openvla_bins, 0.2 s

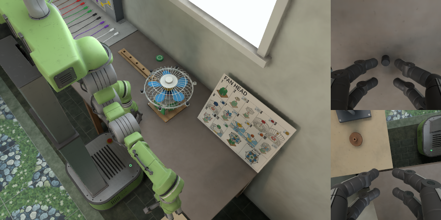R 9 357 1054, 0 54 84, -55 -70 45, 20, tips 19 -18 146, 18 18 147, -18 19 147, -18 -18 147. L -172 65 1524, 12 64 75, 75 -56 35, 26, tips 19 21 146, 18 -21 147, -18 -21 147, -18 21 147. Base. Camera 1350, 0 -54 -84

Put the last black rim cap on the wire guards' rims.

128 128 128 128 128 128 41 128 128 128 128 128 128 128 128 128 128 128 128 129 131 131 128 128 128 52 128 128 128 128 128 128 128 128 128 128 128 128 128 128 128
